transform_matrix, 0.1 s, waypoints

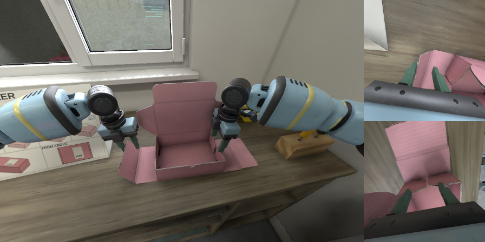R 559 -126 81, 2 7 -100, -99 -16 -3, 69. L 531 215 66, 2 -10 -99, 19 -98 11, 41. Base. Camera 232 4 443, 78 3 -63, 3 -100 0
right matrix: 0.162 -0.987 0.017 0.559 -0.985 -0.160 0.071 -0.126 -0.068 -0.028 -0.997 0.081; gripper: 0.069
left matrix: 0.982 0.188 0.020 0.531 0.189 -0.976 -0.104 0.215 0.000 0.106 -0.994 0.066; gripper: 0.041
base: 0.000 0.000 0.000

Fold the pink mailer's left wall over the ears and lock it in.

right matrix: 0.167 -0.986 -0.005 0.555 -0.984 -0.167 0.059 -0.128 -0.059 -0.005 -0.998 0.060; gripper: 0.070
left matrix: 0.982 0.187 0.020 0.534 0.188 -0.976 -0.106 0.209 0.000 0.108 -0.994 0.066; gripper: 0.040
